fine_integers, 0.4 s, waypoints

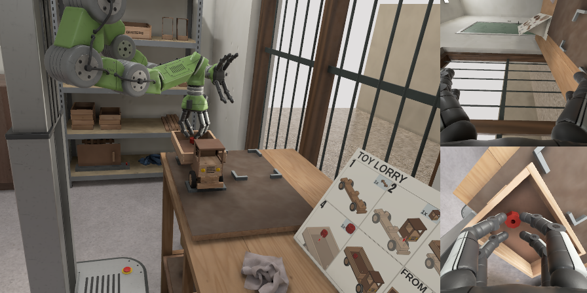R 397 44 934, 1 -6 -100, 78 -63 4, 20, tips 19 -18 147, 18 17 147, -18 18 147, -18 -17 147. L 589 223 1110, 33 -94 1, 0 -1 -100, 126, tips 18 97 130, 18 -97 132, -18 -98 131, -18 98 132. Base. Camera 136 -1144 1364, 28 89 -36, 96 -27 8
39737,4370,93406,27811,13325,-280,1964,1852,-1834,14702,1842,1730,14688,-1842,1771,14683,-1842,-1739,14681,58926,22259,110981,-3486,20337,-20448,12610,1834,9730,13029,1842,-9662,13217,-1842,-9801,13145,-1842,9785,13181,0,0,0

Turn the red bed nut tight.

39993,4323,93271,19297,24130,151,1707,1821,-1675,14681,1842,1630,14688,-1842,1756,14678,-1842,-1659,14644,58997,22244,110920,-3491,20344,-20448,12610,1834,9730,13031,1842,-9697,13147,-1842,-9729,13139,-1842,9778,13189,8,10,1
